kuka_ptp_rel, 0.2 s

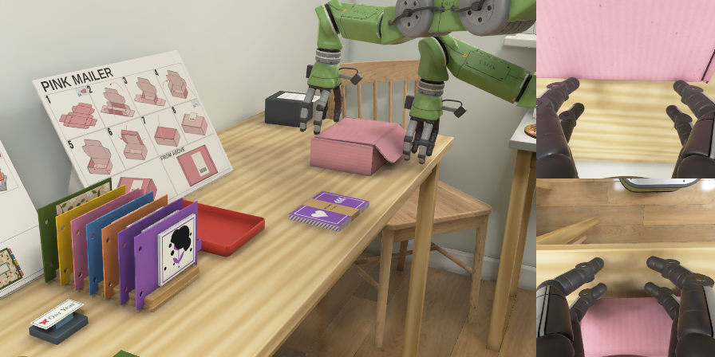R joints -2 -34 49 94 132 132 43, 383 -186 804, 8 1 -100, -1 100 0, 50, tips 19 -33 146, 18 33 146, -18 32 147, -18 -33 147. L joints -32 55 14 20 30 -102 -26, 618 -125 863, 7 -1 -100, -1 100 -1, 112, tips 18 65 146, 18 -63 146, -18 -63 147, -18 63 146. Torso joints 696. Base. Camera 25 1335 1278, 42 -84 -34, -89 -46 2

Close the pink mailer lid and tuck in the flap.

R: PTP_REL {A1 -0.04, A2 -0.12, A3 0.03, A4 -0.33, A5 0.47, A6 -0.71, A7 0.50}
R: GRIP(50.4)
L: PTP_REL {A1 0.00, A2 0.12, A3 -0.16, A4 -0.03, A5 -0.03, A6 0.08, A7 -0.04}
L: GRIP(108.9)
L: SET_thumb({thumb_x -0.2, thumb_y -1.8, thumb_z 0.3})
